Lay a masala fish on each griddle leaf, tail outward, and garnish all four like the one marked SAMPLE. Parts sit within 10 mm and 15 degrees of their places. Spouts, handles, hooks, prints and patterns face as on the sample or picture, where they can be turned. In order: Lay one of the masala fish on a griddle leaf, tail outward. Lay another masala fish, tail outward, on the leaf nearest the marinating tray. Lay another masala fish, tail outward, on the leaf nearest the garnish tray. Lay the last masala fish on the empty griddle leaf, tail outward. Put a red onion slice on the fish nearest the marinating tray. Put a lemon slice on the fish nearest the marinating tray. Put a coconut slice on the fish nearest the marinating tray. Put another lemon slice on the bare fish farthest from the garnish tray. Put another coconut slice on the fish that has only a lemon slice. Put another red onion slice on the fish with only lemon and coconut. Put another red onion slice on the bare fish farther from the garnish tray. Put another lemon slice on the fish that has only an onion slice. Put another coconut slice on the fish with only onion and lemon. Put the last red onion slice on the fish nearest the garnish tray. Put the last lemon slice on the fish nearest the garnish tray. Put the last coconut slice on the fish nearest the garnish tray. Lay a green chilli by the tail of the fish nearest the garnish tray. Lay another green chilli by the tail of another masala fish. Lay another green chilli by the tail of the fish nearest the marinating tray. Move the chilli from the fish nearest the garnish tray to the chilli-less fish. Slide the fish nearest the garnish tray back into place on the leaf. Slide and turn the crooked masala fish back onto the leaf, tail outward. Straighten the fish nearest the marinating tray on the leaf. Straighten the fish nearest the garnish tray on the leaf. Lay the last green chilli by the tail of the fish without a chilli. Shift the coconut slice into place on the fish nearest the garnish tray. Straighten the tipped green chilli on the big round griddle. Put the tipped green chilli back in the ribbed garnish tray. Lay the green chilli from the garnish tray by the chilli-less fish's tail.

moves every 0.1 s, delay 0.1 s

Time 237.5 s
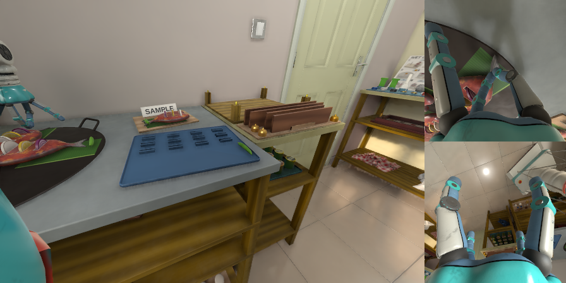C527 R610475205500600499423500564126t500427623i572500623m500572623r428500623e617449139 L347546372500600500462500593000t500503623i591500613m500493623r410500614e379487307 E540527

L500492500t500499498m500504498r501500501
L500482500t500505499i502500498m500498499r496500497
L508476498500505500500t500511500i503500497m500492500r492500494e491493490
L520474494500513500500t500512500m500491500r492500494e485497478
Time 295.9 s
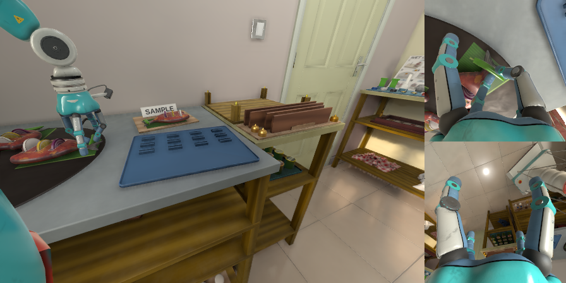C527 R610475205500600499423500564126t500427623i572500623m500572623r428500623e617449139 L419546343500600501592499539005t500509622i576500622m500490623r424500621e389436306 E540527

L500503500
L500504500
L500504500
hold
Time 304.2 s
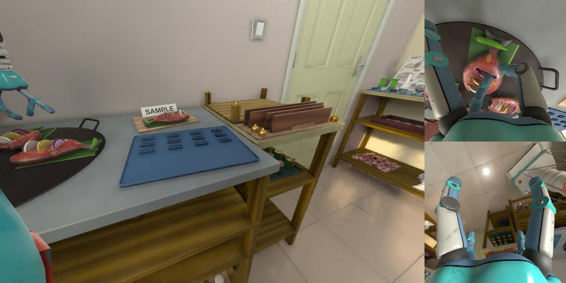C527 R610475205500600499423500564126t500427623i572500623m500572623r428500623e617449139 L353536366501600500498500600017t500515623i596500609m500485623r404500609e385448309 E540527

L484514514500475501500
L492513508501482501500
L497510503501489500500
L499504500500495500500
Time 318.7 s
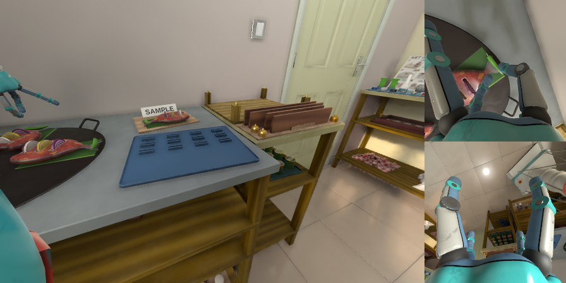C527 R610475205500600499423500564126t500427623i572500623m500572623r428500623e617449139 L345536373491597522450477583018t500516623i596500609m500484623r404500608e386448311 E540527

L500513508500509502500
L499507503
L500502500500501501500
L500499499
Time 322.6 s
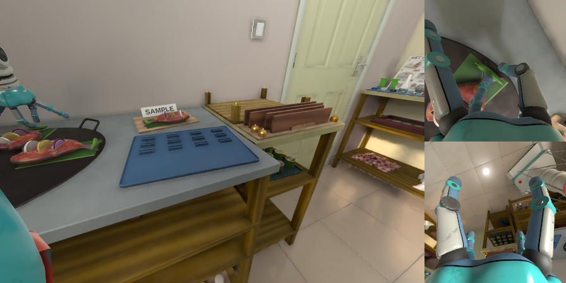C527 R610475205500600499423500564126t500427623i572500623m500572623r428500623e617449139 L347546375491597522464476590018t500516623i596500609m500485623r404500608e383455310 E540527

L499496504
L496497509501500500500m500501500
L496501508
L498503503
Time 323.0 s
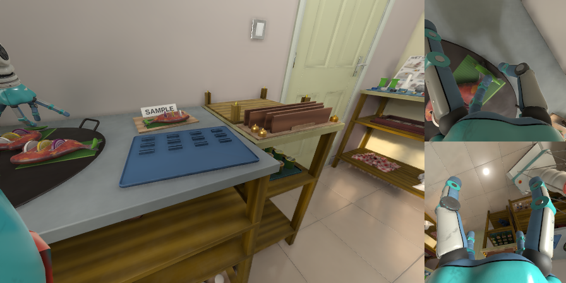C527 R610475205500600499423500564126t500427623i572500623m500572623r428500623e617449139 L346545377491597523464476590019t500516623i596500609m500483624r404500608e382457310 E540527

L500502499
L501499497500500500500
L501499496
L501499495
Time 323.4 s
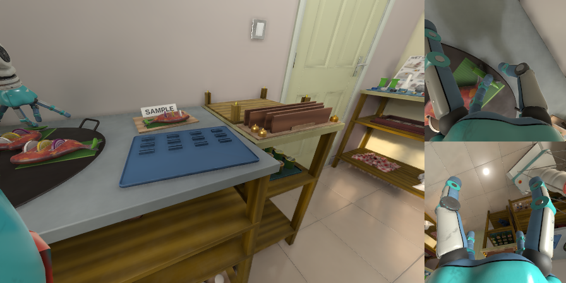C527 R610475205500600499423500564126t500427623i572500623m500572623r428500623e617449139 L346546377491597523464476590018t500516623i596500609m500485623r404500608e382458310 E540527

L501499495m500499500
L501499496
L501499496
L501499496
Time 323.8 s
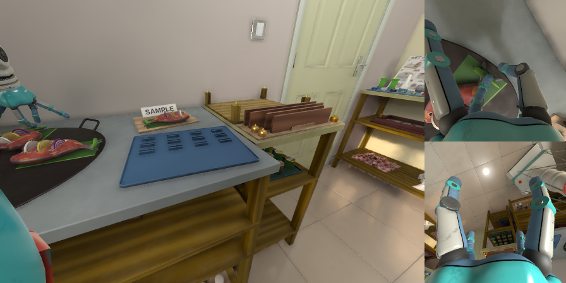C527 R610475205500600499423500564126t500427623i572500623m500572623r428500623e617449139 L346546375491597523464476590017t500516623i596500609m500485623r404500608e383455310 E540527

Lm500498501
hold
L500499500m500497501
hold
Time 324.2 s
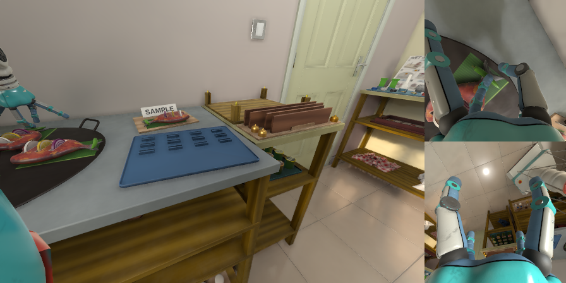C527 R610475205500600499423500564126t500427623i572500623m500572623r428500623e617449139 L347546374491597522464476590017t500516623i596500609m500485623r404500608e383454310 E540527

hold
L501497500
L501496499
L502497494m500499500
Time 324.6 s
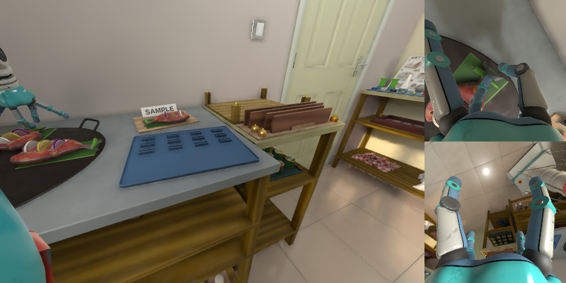C527 R610475205500600499423500564126t500427623i572500623m500572623r428500623e617449139 L347545375491597522464476590019t500516623i596500609m500483623r404500608e384454310 E540527

L504499489m500501500
L503501491
L501503497
L499503502
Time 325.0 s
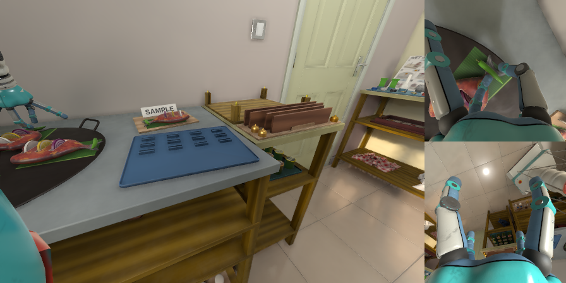C527 R610475205500600499423500564126t500427623i572500623m500572623r428500623e617449139 L348546371491597523464476590019t500516623i596500609m500484623r404500608e385451311 E540527

L498501505
L497499506
L497498506
L498496503
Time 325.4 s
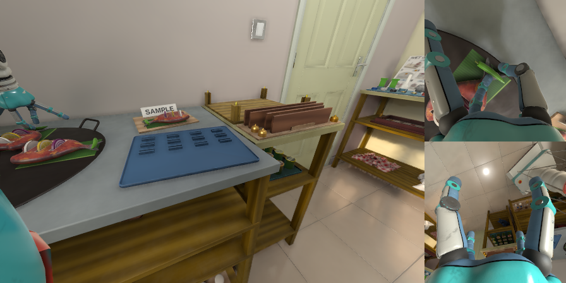C527 R610475205500600499423500564126t500427623i572500623m500572623r428500623e617449139 L348546373491597522464476590019t500516623i596500609m500484623r404500608e384453310 E540527

L500494500
L499494502
L498497504
L498499503
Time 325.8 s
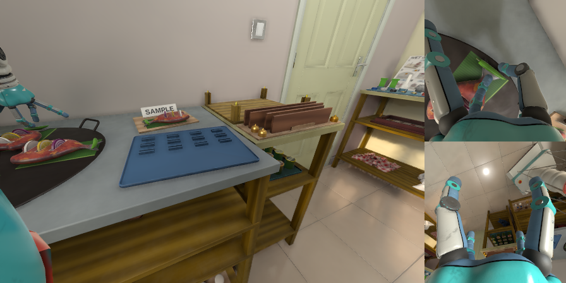C527 R610475205500600499423500564126t500427623i572500623m500572623r428500623e617449139 L347545375491597522464476590019t500516623i596500609m500484623r404500608e383454310 E540527

hold
hold
hold
hold
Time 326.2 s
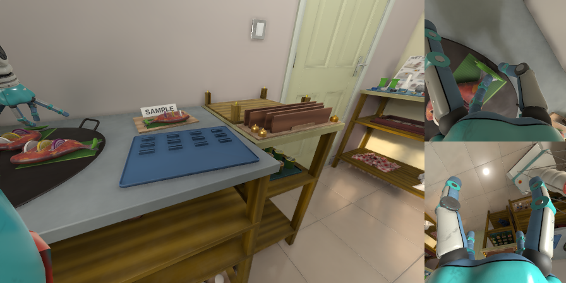C527 R610475205500600499423500564126t500427623i572500623m500572623r428500623e617449139 L347545375491597522464476590019t500516623i596500609m500484623r404500608e383454310 E540527

L499499502
L498499503
L498501502
L499503501
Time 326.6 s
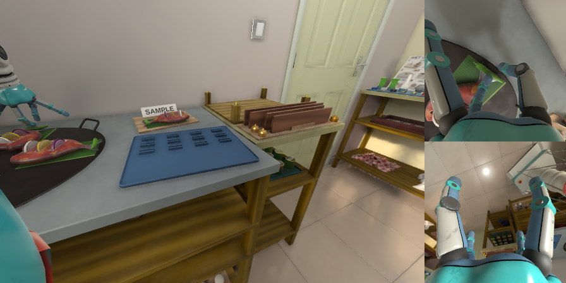C527 R610475205500600499423500564126t500427623i572500623m500572623r428500623e617449139 L346545376491597522464476590019t500516623i596500609m500484623r404500608e383456310 E540527

L500502499
L501500497
L501500495
L501500495
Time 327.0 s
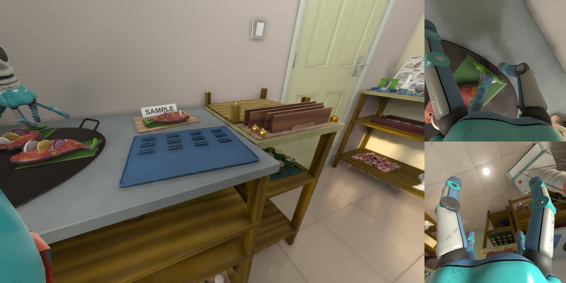C527 R610475205500600499423500564126t500427623i572500623m500572623r428500623e617449139 L346546375491597523464476590017t500516623i596500609m500486623r404500608e383455310 E540527

L502501495
L502501495
Lm500498501
hold
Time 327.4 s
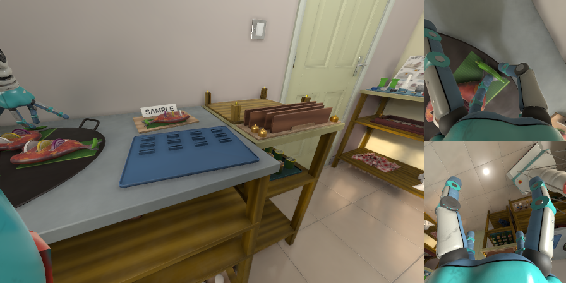C527 R610475205500600499423500564126t500427623i572500623m500572623r428500623e617449139 L347546373491597522464476590018t500516623i596500609m500484623r404500608e383454310 E540527

hold
L500497500497500498500t500498499m500503499
L500494500493500497500t500494497i498500502m500508496r502500502
L499494500490500496500t500497499i499500500m500504498r500500501
L498497500488500495500t500496498i498500502m500507497r503500502
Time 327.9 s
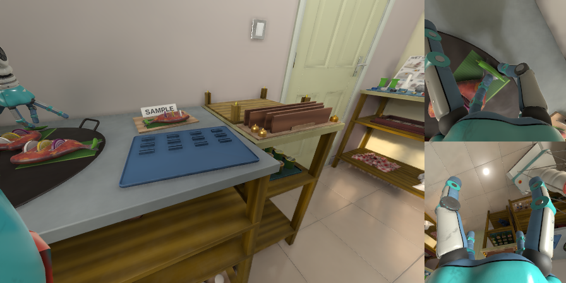C527 R610475205500600499423500564126t500427623i572500623m500572623r428500623e617449139 L347545374493598518463481591014t500514623i596500609m500486623r404500608e383456310 E540527

L498500499489500496500t500494498i496500503m500509496r504500503
L499502498491500497500t500494497i495500504m500509495r506500505
L500502498495500498500t500504502i503500497m500495503r496500496
L500502499t500506503r496500497
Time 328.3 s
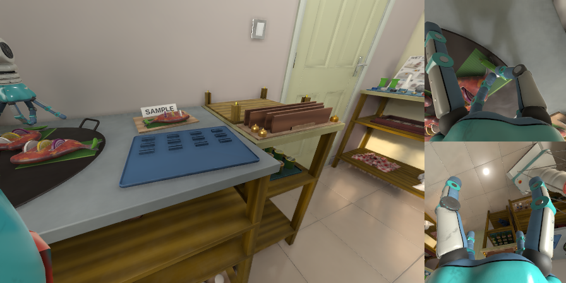C527 R610475205500600499423500564126t500427623i572500623m500572623r428500623e617449139 L347545373499600502463498593000t500508620i592500613m500495618r410500614e382470313 E540527

Lr495500496
hold
Lr497500497
Lr497500497
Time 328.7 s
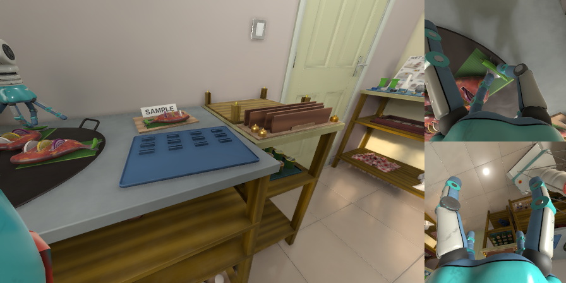C527 R610475205500600499423500564126t500427623i572500623m500572623r428500623e617449139 L347546373500600500463500593013t500513623i596500609m500488623r406500611e383472314 E540527

L500499500
L500501500
L500503499
L501502498
L501499497
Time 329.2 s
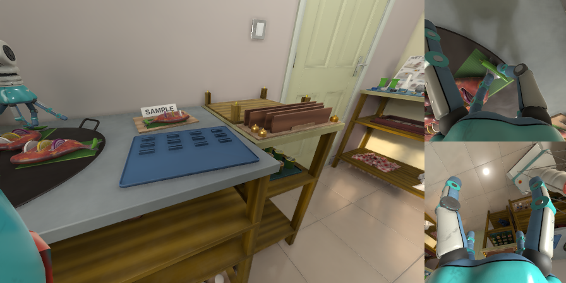C527 R610475205500600499423500564126t500427623i572500623m500572623r428500623e617449139 L347547373500600500463500593013t500514623i596500608m500487623r407500611e383472313 E540527

L501497497
L502497497
L502497497
L501497496
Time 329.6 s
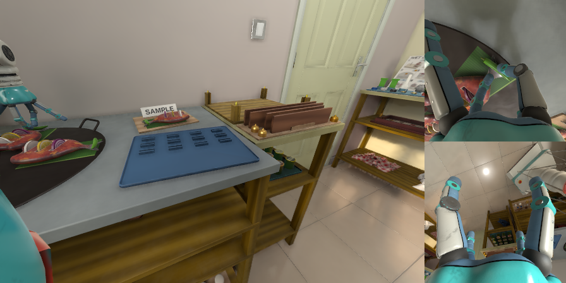C527 R610475205500600499423500564126t500427623i572500623m500572623r428500623e617449139 L348547372500600500463500593013t500514623i596500608m500487623r407500611e382468312 E540527

L501497497
L501498497
L501497498
L500495499
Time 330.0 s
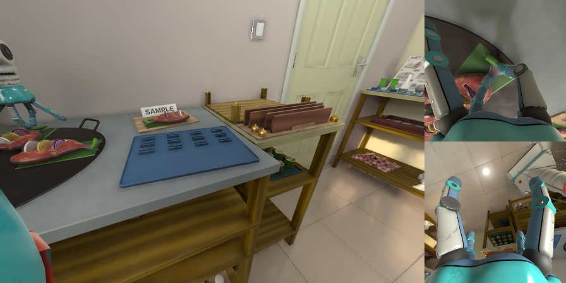C527 R610475205500600499423500564126t500427623i572500623m500572623r428500623e617449139 L348546370500600500463500593013t500514623i596500608m500487623r407500611e382466312 E540527

hold
hold
hold
L500500499
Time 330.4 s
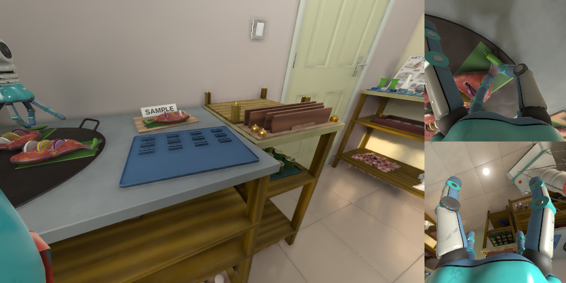C527 R610475205500600499423500564126t500427623i572500623m500572623r428500623e617449139 L348545370500600500463500593013t500514623i596500608m500487623r407500611e382465311 E540527

L500501498
L499501499
L499501499
hold
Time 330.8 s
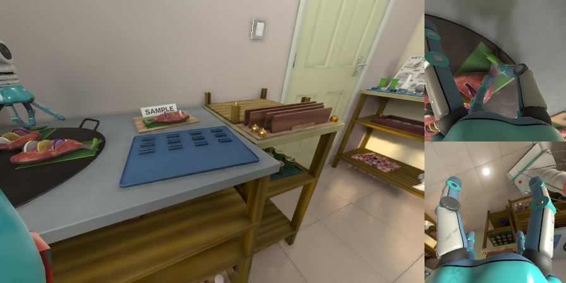C527 R610475205500600499423500564126t500427623i572500623m500572623r428500623e617449139 L348546370500600500463500593013t500514623i596500608m500487623r407500611e381465311 E540527

L500500500
hold
hold
hold
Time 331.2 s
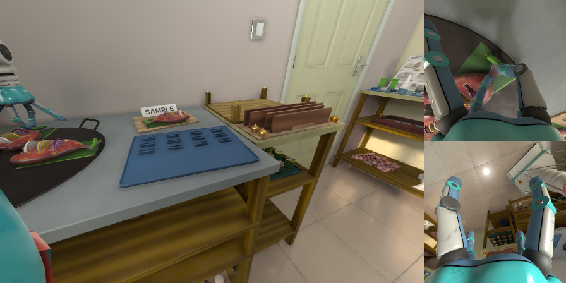C527 R610475205500600499423500564126t500427623i572500623m500572623r428500623e617449139 L348546370500600500463500593013t500514623i596500608m500487623r407500611e381465311 E540527

L500499499
L500500499499500500500
L500500499
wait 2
L500499499499500499500
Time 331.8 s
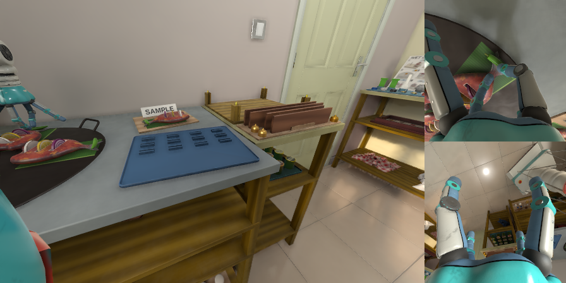C527 R610475205500600499423500564126t500427623i572500623m500572623r428500623e617449139 L348547370500600499463501593013t500513623i596500608m500487623r407500611e381466311 E540527

L500499498498500499500
L501500497498500499500
L501500497497500499500
L501500497496500499500
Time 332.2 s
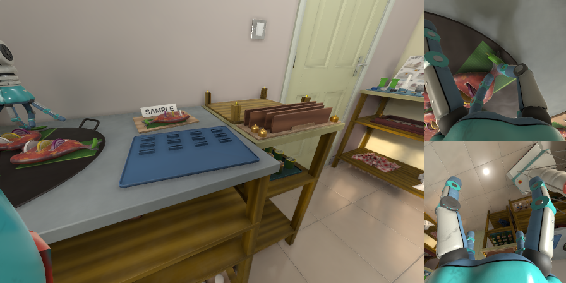C527 R610475205500600499423500564126t500427623i572500623m500572623r428500623e617449139 L349546369501600498463503593013t500513623i596500608m500487623r407500611e382467312 E540527

L500500498497499499500
hold
hold
hold
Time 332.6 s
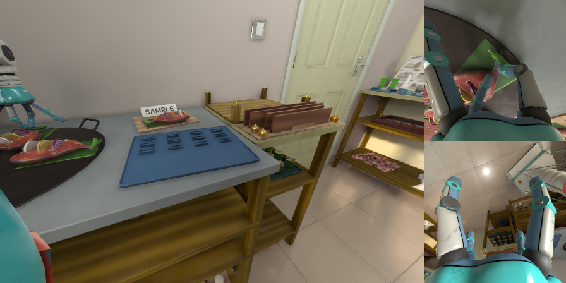C527 R610475205500600499423500564126t500427623i572500623m500572623r428500623e617449139 L349547368502600493462507592013t500513623i596500608m500487623r407500611e382469313 E540527

hold
L500497500
L500496501
L499496503
L498498504
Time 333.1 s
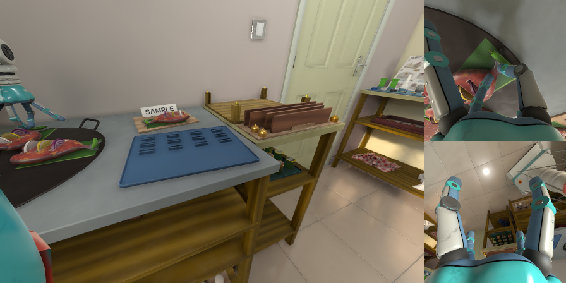C527 R610475205500600499423500564126t500427623i572500623m500572623r428500623e617449139 L349546369502600493462507592013t500513623i596500608m500487623r407500611e382470313 E540527

L498500503
hold
L500500500
L500500500
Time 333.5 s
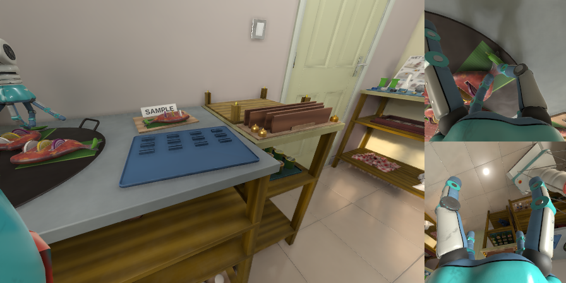C527 R610475205500600499423500564126t500427623i572500623m500572623r428500623e617449139 L348546370502600493462507592013t500513623i596500608m500487623r407500611e383472314 E540527

hold
L499500499
hold
hold
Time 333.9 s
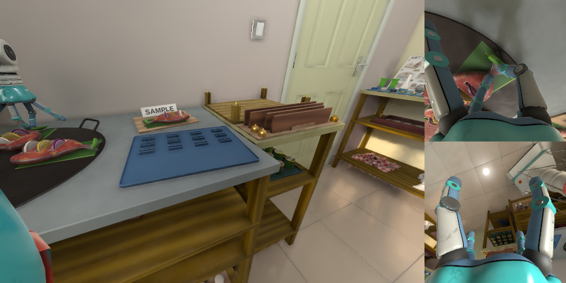C527 R610475205500600499423500564126t500427623i572500623m500572623r428500623e617449139 L348546370502600494462507592013t500513623i596500608m500487623r407500611e383472314 E540527

L500499500
hold
L500500500
L500501499
hold
L500501499
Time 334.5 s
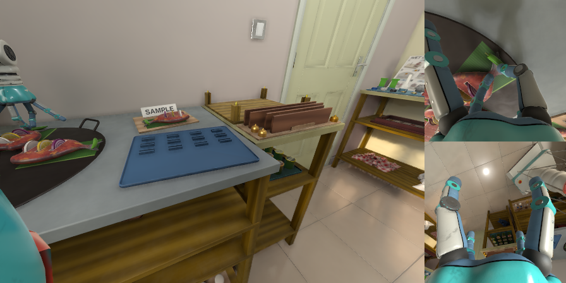C527 R610475205500600499423500564126t500427623i572500623m500572623r428500623e617449139 L348547370502600494462507592013t500513623i596500608m500487623r407500611e383473314 E540527

L501501498t500500501
hold
L500500498
L500501498
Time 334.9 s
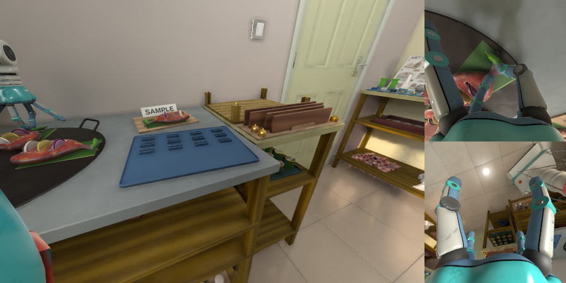C527 R610475205500600499423500564126t500427623i572500623m500572623r428500623e617449139 L349546370502600494462507592013t500513623i596500608m500487623r407500611e383471313 E540527

L501501498
L501501497
hold
L501501498
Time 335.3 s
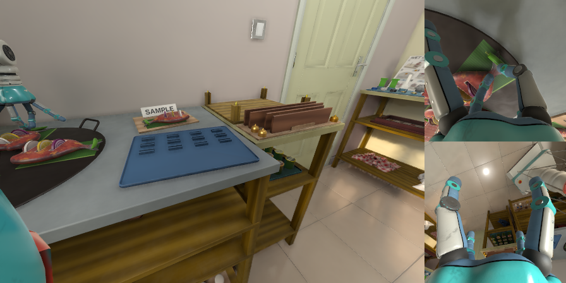C527 R610475205500600499423500564126t500427623i572500623m500572623r428500623e617449139 L349546369502600494462507592013t500513624i596500608m500487623r407500611e382470313 E540527

L501501498
hold
Lt500500499
hold
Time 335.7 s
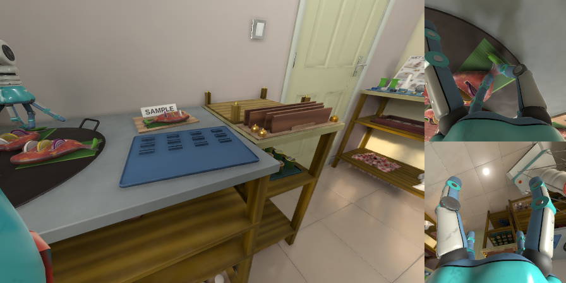C527 R610475205500600499423500564126t500427623i572500623m500572623r428500623e617449139 L349546369502600494462507592013t500513624i596500608m500487623r407500611e382469313 E540527

hold
Lt500501500
hold
Lt500501501
hold
L499500500
L499501501t500502501
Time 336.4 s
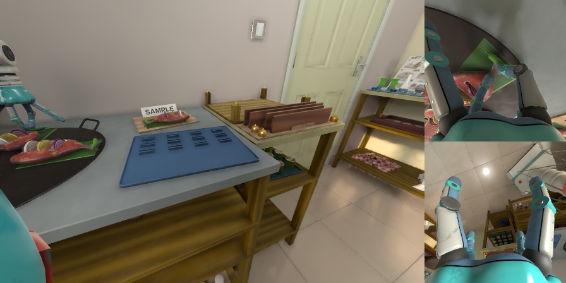C527 R610475205500600499423500564126t500427623i572500623m500572623r428500623e617449139 L349547368502600494462507592012t500513623i596500608m500487623r407500611e382469313 E540527

hold
L499500501t500503502
L499500501
L499500501
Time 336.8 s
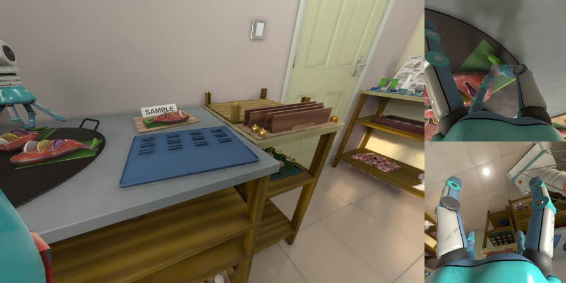C527 R610475205500600499423500564126t500427623i572500623m500572623r428500623e617449139 L349547369502600494462507592012t500513623i596500608m500487623r407500611e382471313 E540527

L499500501
hold
hold
hold
L500499500
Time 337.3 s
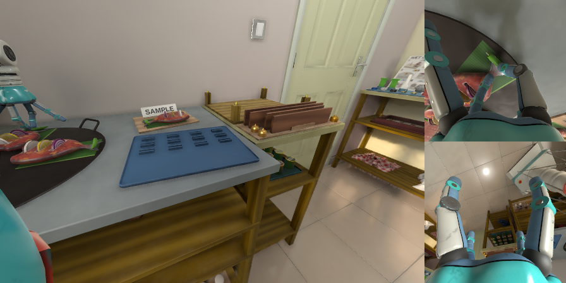C527 R610475205500600499423500564126t500427623i572500623m500572623r428500623e617449139 L349547370502600494462507592014t500514624i596500608m500487623r407500611e383472314 E540527

L500498500
L499497500
L499495499501500500500t500500499
L500494500502501501500t500499499
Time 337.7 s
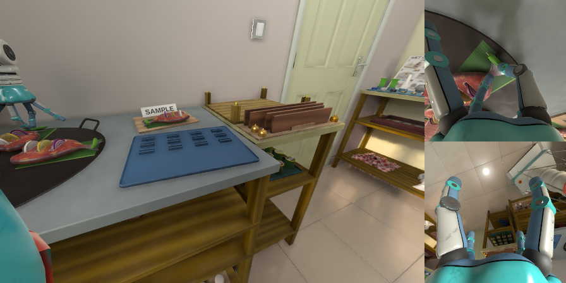C527 R610475205500600499423500564126t500427623i572500623m500572623r428500623e617449139 L349546370503600494462507592014t500515624i596500608m500487623r407500611e383472314 E540527

L497494502503500501500
L494495504503500501500
L492497505503500501500
L493498504503500501500
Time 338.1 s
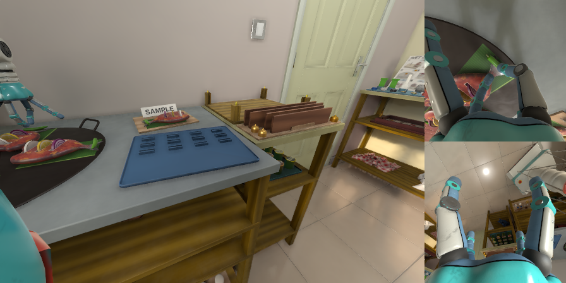C527 R610475205500600499423500564126t500427623i572500623m500572623r428500623e617449139 L347544371501600498463502593013t500514623i596500608m500487623r407500611e382469313 E540527

L496498502
hold
hold
L502500502
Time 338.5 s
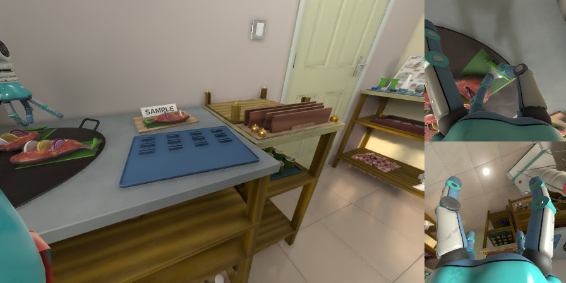C527 R610475205500600499423500564126t500427623i572500623m500572623r428500623e617449139 L345544372500600500462500593013t500514623i596500608m500487623r407500611e382470313 E540527

L505501505
L505503506
L504504504
L502503501
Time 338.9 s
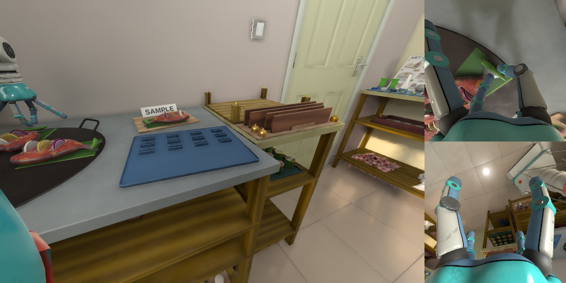C527 R610475205500600499423500564126t500427623i572500623m500572623r428500623e617449139 L347546374500600500462500593013t500514623i596500608m500487623r407500611e384473314 E540527

L500501500
L499501499
hold
L500500500
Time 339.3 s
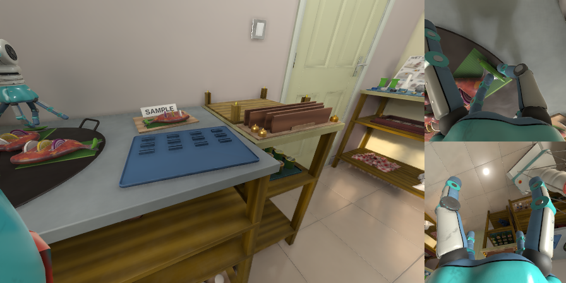C527 R610475205500600499423500564126t500427623i572500623m500572623r428500623e617449139 L347546374500600500462500593013t500514623i596500608m500487623r407500611e384473314 E540527

L500499500
hold
hold
L499498501
L499498502
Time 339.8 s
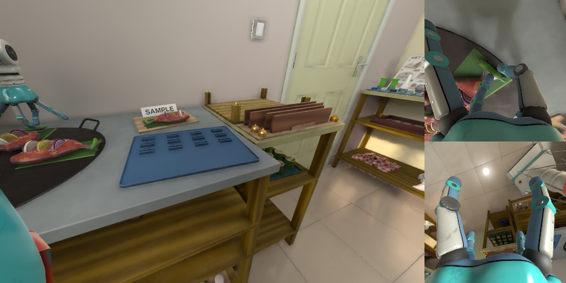C527 R610475205500600499423500564126t500427623i572500623m500572623r428500623e617449139 L347547374500600500462500593013t500514623i596500608m500487623r407500611e384473314 E540527

hold
hold
L499500500
hold
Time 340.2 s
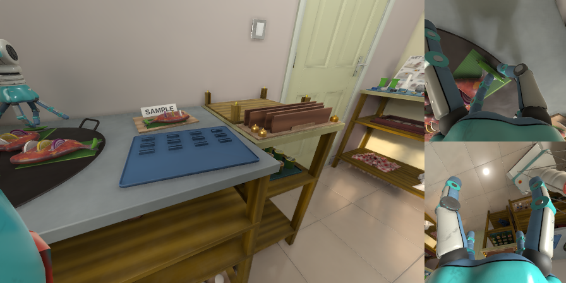C527 R610475205500600499423500564126t500427623i572500623m500572623r428500623e617449139 L347546375500600500463500593013t500514623i596500608m500487623r407500611e384475315 E540527

L500500500
Lm500499500
hold
hold
hold
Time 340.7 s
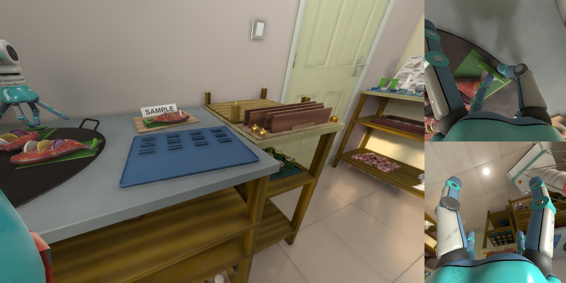C527 R610475205500600499423500564126t500427623i572500623m500572623r428500623e617449139 L347547375500600500463500593013t500514623i596500608m500487623r407500611e385475316 E540527

Lm500498501
hold
L500500499
hold
L500500498
